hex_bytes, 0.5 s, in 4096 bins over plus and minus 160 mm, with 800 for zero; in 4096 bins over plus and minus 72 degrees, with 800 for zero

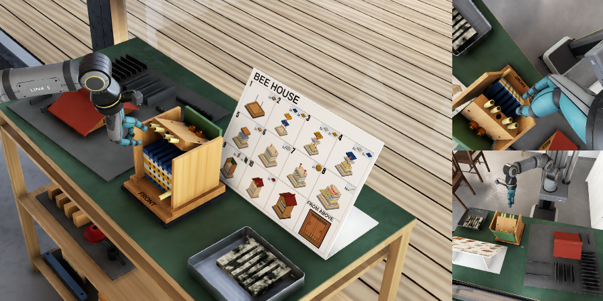R -190 904 1252, 58 58 56, -44 81 -39, 11, tips 12 25 106, 14 60 108, 5 36 74. Base. Camera 1131, 0 60 80, 100 -1 0

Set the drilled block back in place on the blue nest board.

8008008008008008000008067157D781E8BB7D27F69C6895800800800
